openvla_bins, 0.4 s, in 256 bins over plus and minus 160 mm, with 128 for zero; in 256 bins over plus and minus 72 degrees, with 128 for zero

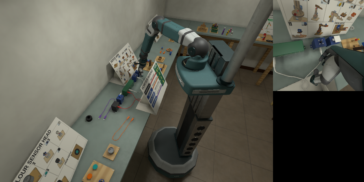R 47 -137 1484, 10 98 20, -20 -17 96, 20, tips 17 22 106, 17 72 108, 6 43 74. Base. Camera 1043, 0 -72 -70

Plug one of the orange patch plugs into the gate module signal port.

115 161 90 122 87 79 53 128 128 128 128 128 128 128 128 128 128 128 128
